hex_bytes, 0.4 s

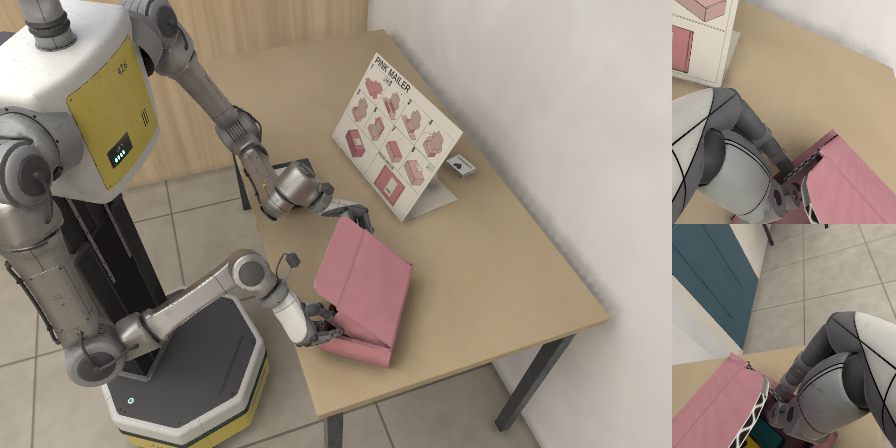R 4 981 566, 72 62 31, 17 28 -95, 0, tips 17 41 134, 18 61 137, 7 49 67, -11 47 60. L 74 979 779, 37 63 -68, -70 -29 -65, 3, tips 17 -38 133, 17 -65 136, 7 -48 68, -12 -47 60. Base. Camera 1884, 0 75 66, 100 0 0

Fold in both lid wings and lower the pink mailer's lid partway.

800800800800800800FF08007F18067FA8108068008008008008008008088E25797C77C6833B687DC8CC8067FD7587FA80180886280481C865800800800
